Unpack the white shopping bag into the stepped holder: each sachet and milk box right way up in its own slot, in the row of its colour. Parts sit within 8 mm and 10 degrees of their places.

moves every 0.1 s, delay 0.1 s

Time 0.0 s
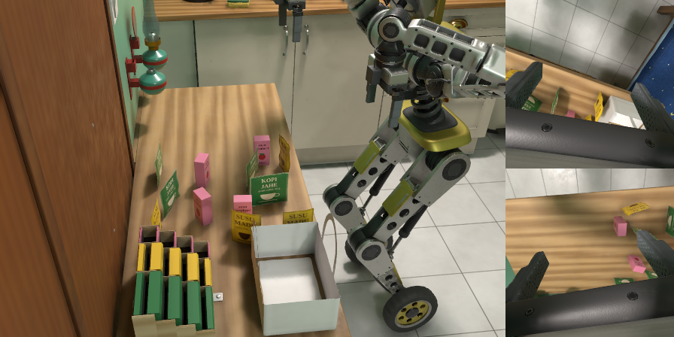C536 R524649609500600500526500403110e550608675 L575668532500600500526500403110e640632506

hold
R500497500 L500497500
R500490500e500491500 L500491500e500491500
R500482500e500482500 L500482500e500482500
R500477500e500478500 L500477500e500478500
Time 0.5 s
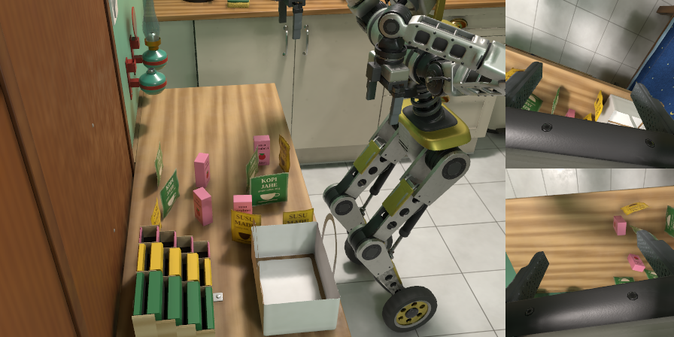C536 R524644609500600500526500403110e550604675 L575663532500600500526500403110e640627506

R500476500e501479499 L500475500e500477501
R500478500e501480499 L500478500e500479501
R500481500e500481500 L500482500e500481500
R500487500e498481502 L500487500e500484498
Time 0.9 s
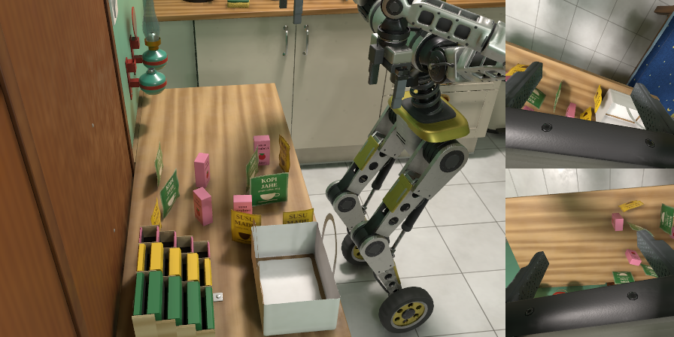C536 R524634609500600500526500403110e550595675 L575654532500600500526500403110e640618507

R500495500e498489502
hold
hold
hold
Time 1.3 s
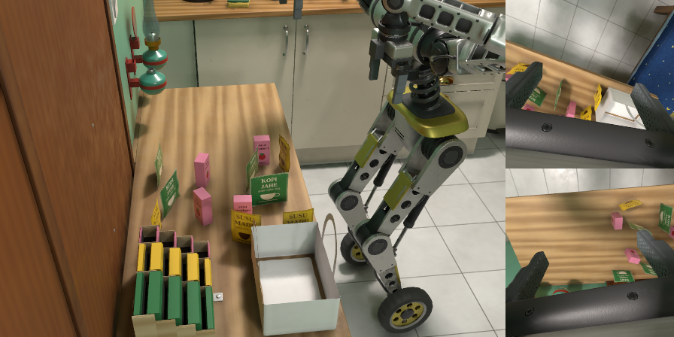C536 R524633609500600500526500403110e549592676 L575652532500600500526500403110e640616506

hold
R496504512 L500499500
R490509526
R484514542e496506538
R481518552e498509547
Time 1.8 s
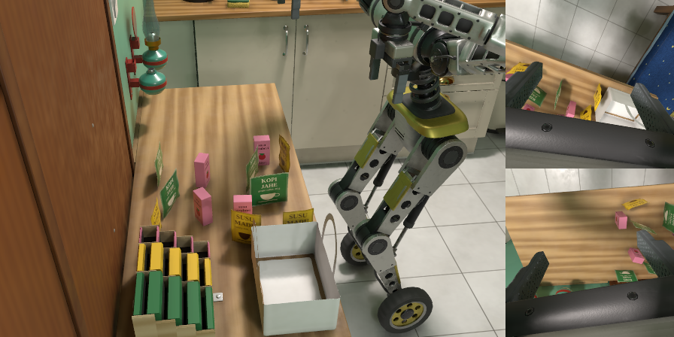C536 R521636617500600500526500403110e548594686 L575652532500600500526500403110e640616506

R482521558e499514551
R483522560e501518551
R485523560e505520549
R488523560e508522548
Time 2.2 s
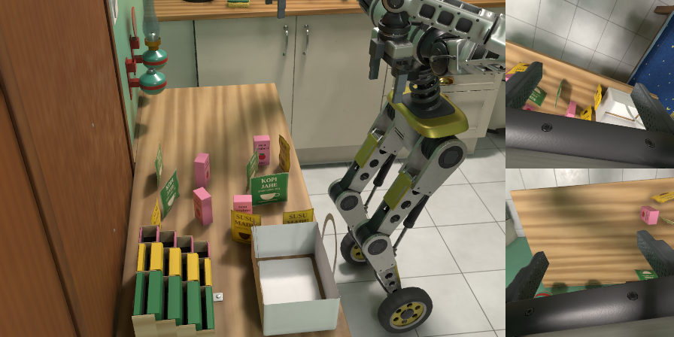C536 R513645643500600499526499403110e549601708 L575652532500600500526500403110e640616506

R491524561e511526546
R493525561e514528544
R496525560e517531542
R498524556e518531537
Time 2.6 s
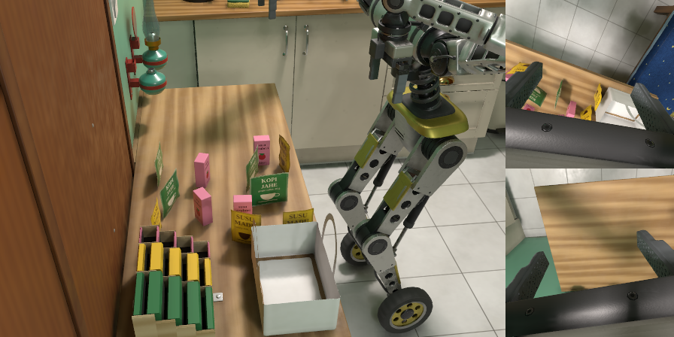C536 R509656670500600499526499403110e555614729 L575652532500600500526500403110e640616506

R499520545
R500514531
R501507516
hold
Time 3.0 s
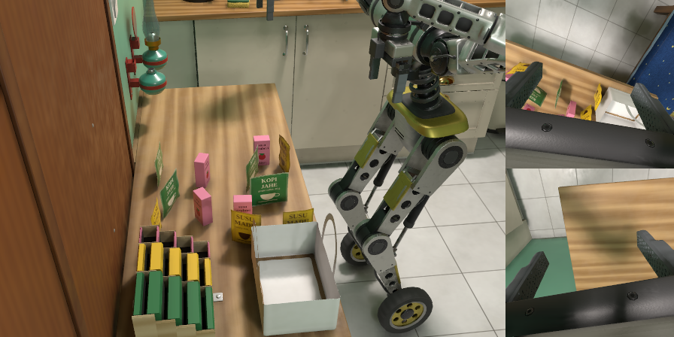C536 R509664688500600499526499403110e560624738 L575652533500600500526500403110e640616506

hold
hold
hold
hold
L501501499501498501500
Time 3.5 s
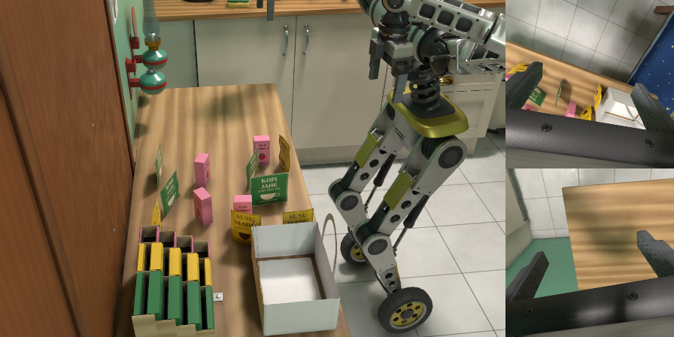C536 R509664688500600500526500403110e560624738 L575652532500600500526500403110e640616506

L502503498502496501500
R500500500 L503504497504495501500e506510497
L502505496505494502500e508513496
L502507496506493503500e508519494
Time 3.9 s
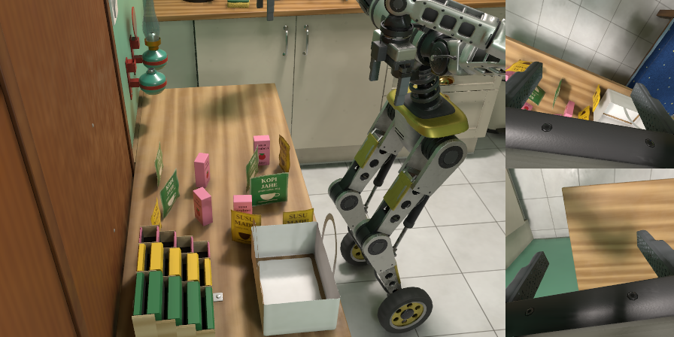C536 R509664688500600500526500403110e560624738 L576653531498600504532505405110e642620505

L502509498507492503500e507522493
L501510499508492502500e506524493
L500512501510492502500e503528493
L498513504511492502500e500533492
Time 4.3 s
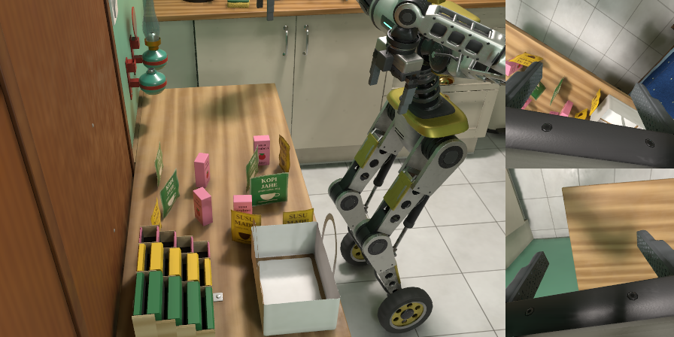C536 R509664688500600500526500403110e560624738 L577658531493599516542517411110e645632501

L495514508511493502500e496532493
L493514513511495501500
L490513518511496500500e485534494
L488512522511498500500e478533494
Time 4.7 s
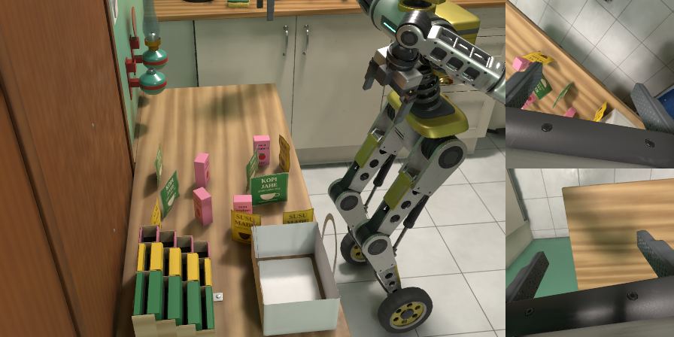C536 R509664688500600500526500403110e560623738 L574664535488594532550533420110e641647498

L486510526511500499500e472531496
L485507531509502499500e466528498
L485505535506504498500e460522500
L486503538504506498500e458514502
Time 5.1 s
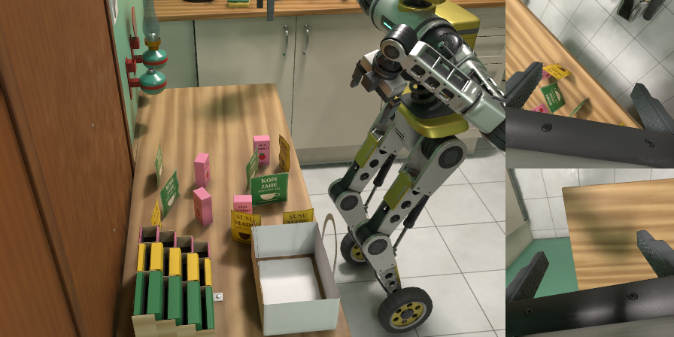C536 R509664688500600500526500403110e560624738 L568668548490589545550544425110e626659497

L488500540502507498500e454508505
L490499541500507498500e454503507
L493498540497507498500e453497510
L497498538495508498500e456488512
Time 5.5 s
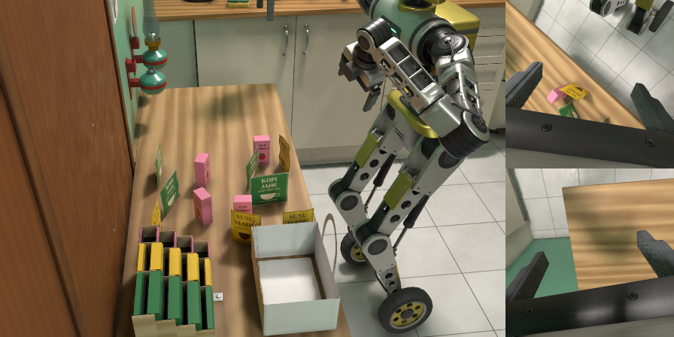C536 R509664688500600500526500403110e560624738 L563668566499588547544543421110e604660500

L499499536492508499500e458482514
L501500533490507500500e460481516
L503501529489506501500e464478518
Re500501500 L504502524489505501500e471475518
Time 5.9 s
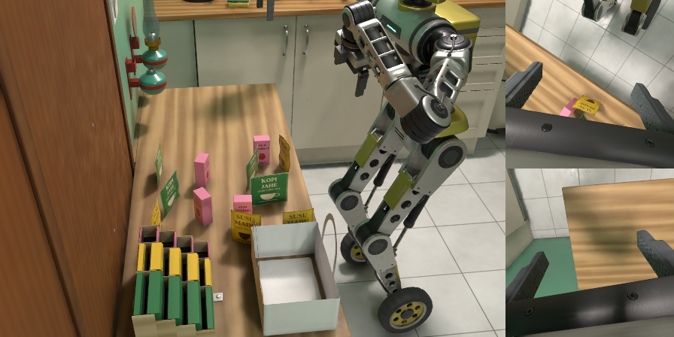C536 R509664688500600500526500403110e560624738 L563668581505594534534530411110e586651508

L505503519488504501500e475474518
L504504515488503502500e479476517
L504504512489502503500e483477517
L504504509490501502500e487478515
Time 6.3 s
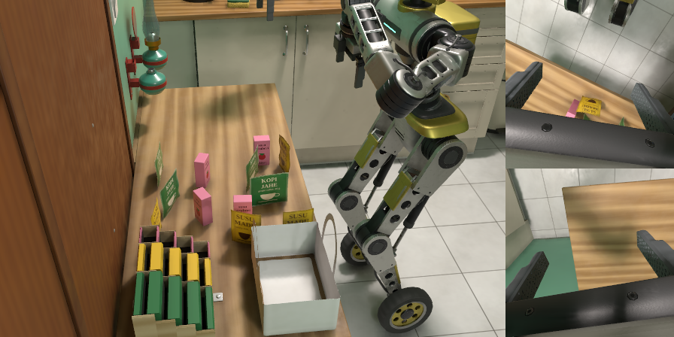C536 R509664688500600500526500403110e560624738 L565669589504599515529514405110e576640516

L502504506491501502500e490481514
L501503504493501502500e493485511
L501502502495500502500e495490509
L501501501496500501500
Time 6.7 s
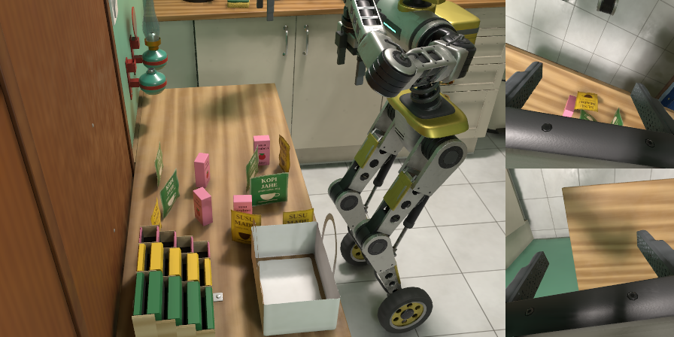C536 R509664688500600500526500403110e560624738 L566671592501600503527502404110e573633521

hold
L500500501
hold
hold
hold
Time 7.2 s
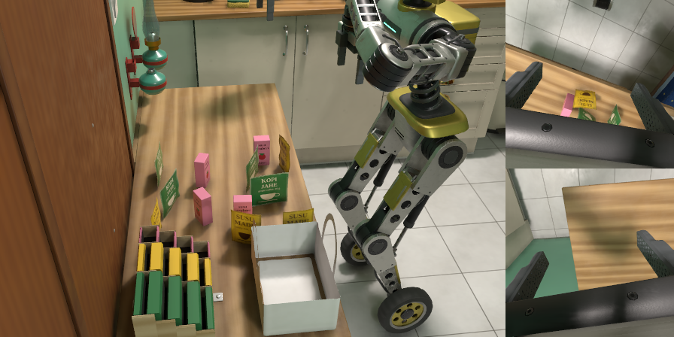C536 R509664688500600500526500403110e560624738 L566671592500600500527500404110e572633522

B500500503
B501500510
B501500517
B502500524
R500500499 B502500531
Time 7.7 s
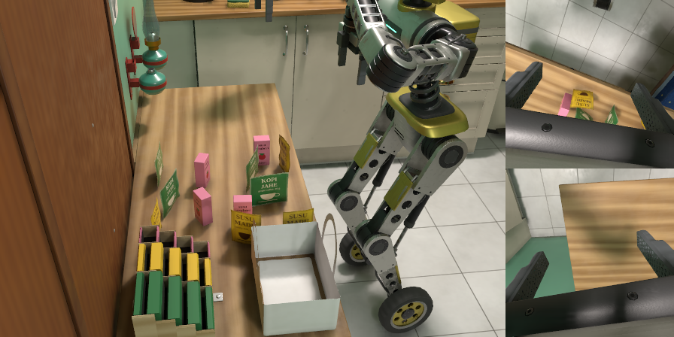C536 R507664684500600500529500404110e554624734 L567671590500600500531500405110e577633520

L500500499 B503500538
B503500545
B503500551
L501500500 B504500556
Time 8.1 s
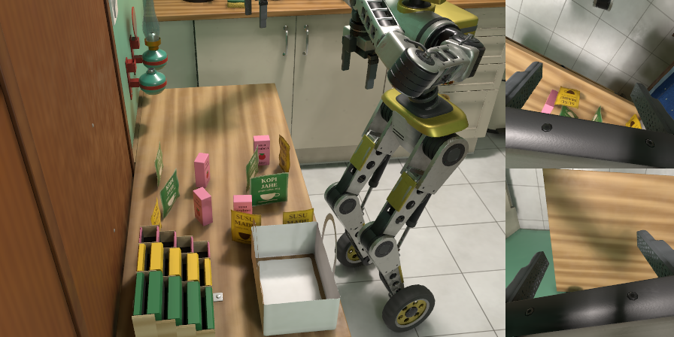C536 R499664668500600500541500409110e539624723 L571671582500600500543500410110e591633514

R500500499 B504500561
R499500499 B505501566
B505501570
B505500573
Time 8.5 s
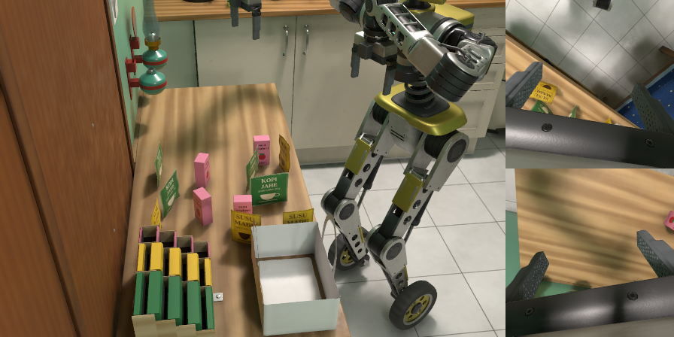C536 R492664642500600500558500419110e519623703 L579671572500600500559500420110e613633509

R500500500500499500500 B505500576
B505500579
B505501581
B506501581
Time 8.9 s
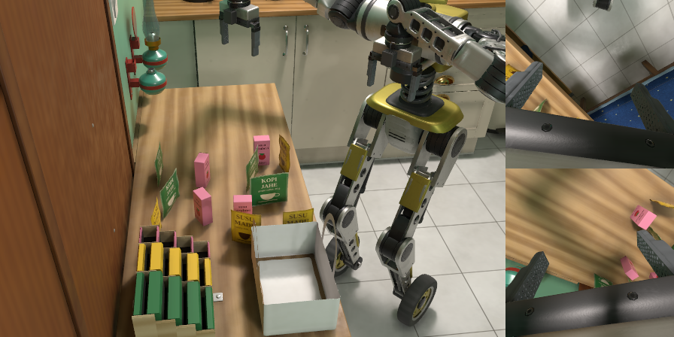C536 R490664609500600500576500436110e502623675 L592671563500600500577500436110e640633509

B506500581
R500500500 B506500581
B505500581
B505501579
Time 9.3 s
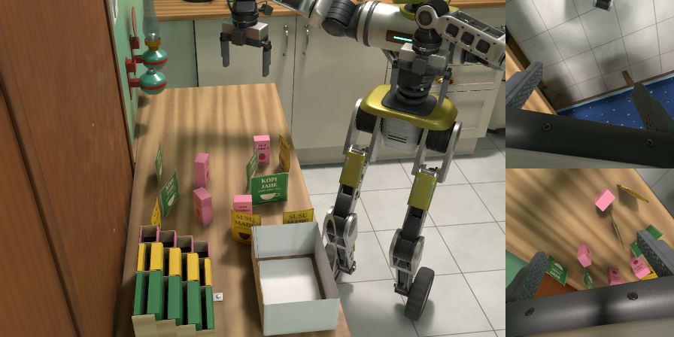C536 R497664576500600500590500457110e492623642 L607671556500600500590500457110e667633516

B505501576
B505500573
B505500570
B505500565
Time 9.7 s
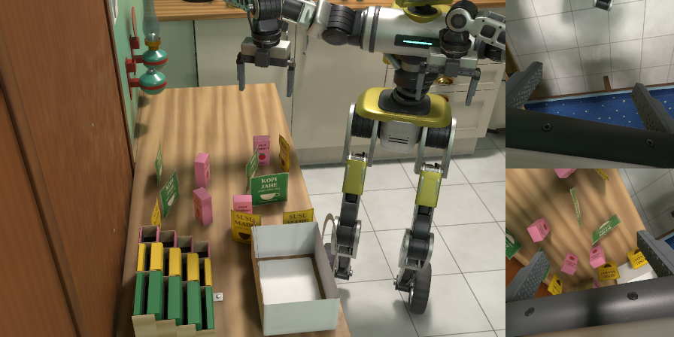C536 R511664547500600500598500479110e490623611 L622671553500600500598500480110e689633528

B504500560
B504500556
B503500550
B503500544
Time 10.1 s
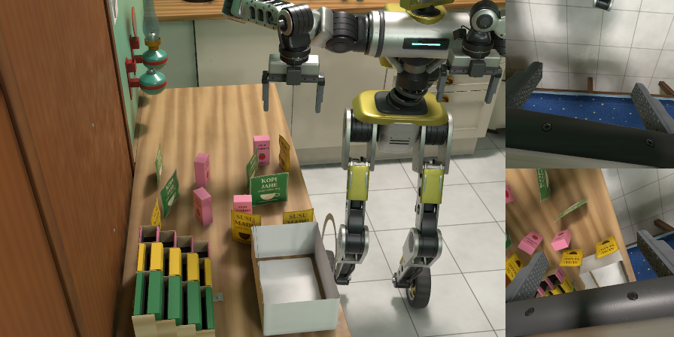C536 R526664527500600500600500497110e493623587 L634671553500600500600500498110e704633540

R499500501 B503501538
B502501531
B501500524
L499500500 B501499516
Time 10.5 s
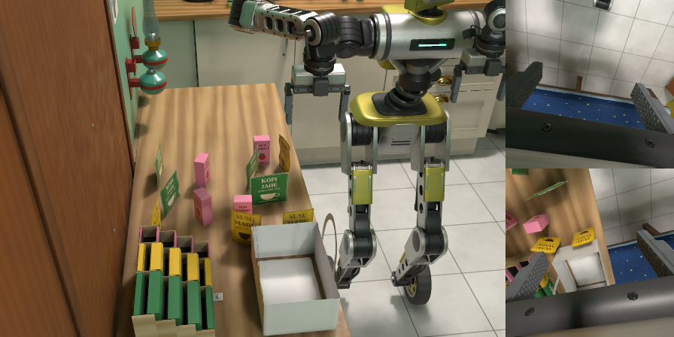C536 R537664516500600500600500508110e497623574 L642671555500600500600500509110e712633548

R499500501500501500500 B501500509
B501500502
B502500495
B504500487
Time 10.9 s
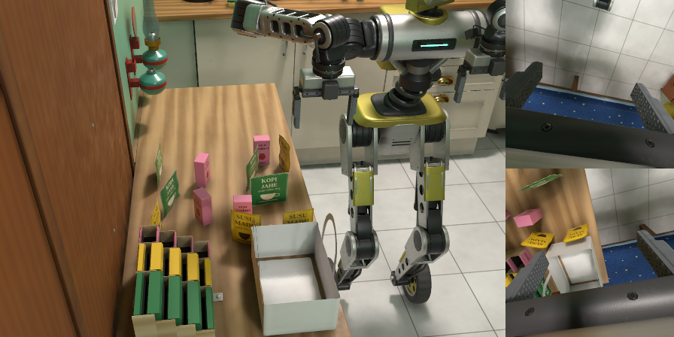C536 R539664515500600500600500510110e498624573 L643671555500600500599500511110e712633549

B507500479
B509500471
R499500500 B512500465
L499500500 B514499458
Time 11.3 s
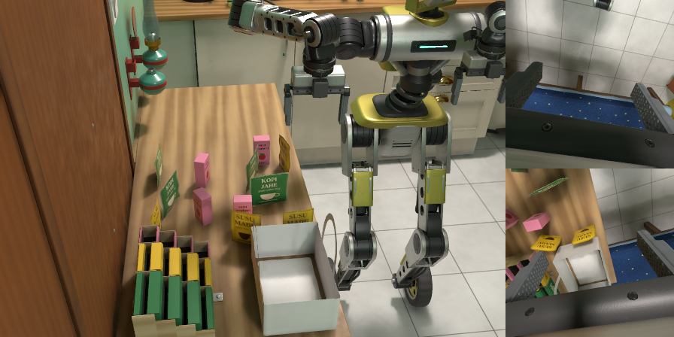C536 R531664517500600500600500502110e494624579 L638671550500600500600500504110e706633537

B516499452
R499501500 B518499446
B519499440
B521499435
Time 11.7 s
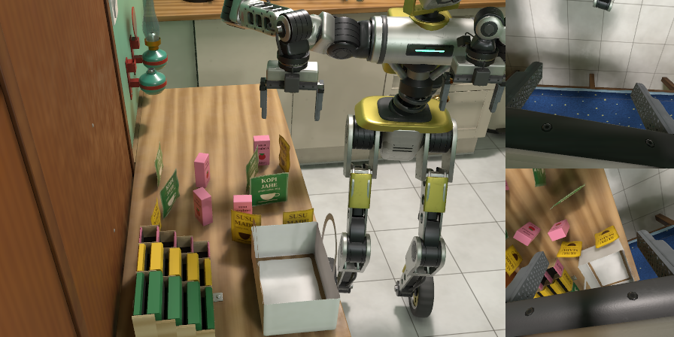C536 R517664524500600500599500487110e490624592 L627671540500600500599500488110e692633515

B522499431
B524498427
B525498424
R499500501 L499500500 B525498422
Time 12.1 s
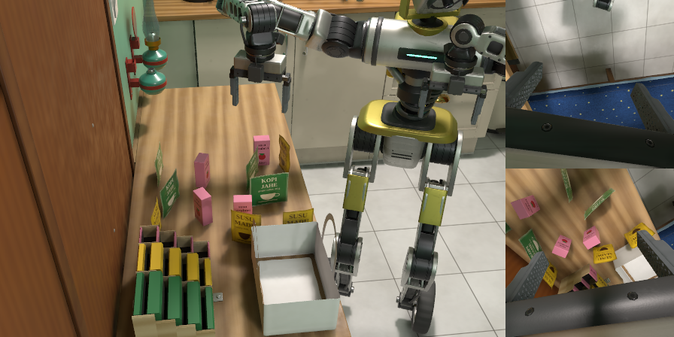C536 R499664538500600500594500465110e487624611 L610671529500600500594500467110e667633490

B526498420
B526498419
B526498418
B526498419
